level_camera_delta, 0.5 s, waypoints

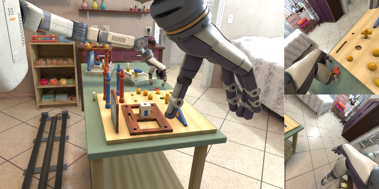R 109 152 325, 0 100 0, 97 0 26, 96, tips 15 -12 123, 21 106 124, 4 106 125, -13 107 122, -28 104 102. L 101 392 1127, -1 99 -12, -99 0 13, 29, tips 15 -17 125, 15 -77 125, 6 -44 75, -10 -40 66, -22 -39 60. Base. Camera 439, 2 38 93, 100 -5 0

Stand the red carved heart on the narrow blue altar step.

R500500500 L500536501501500500501t500500500i500500500m500499500r500500500l500500500 B500500500
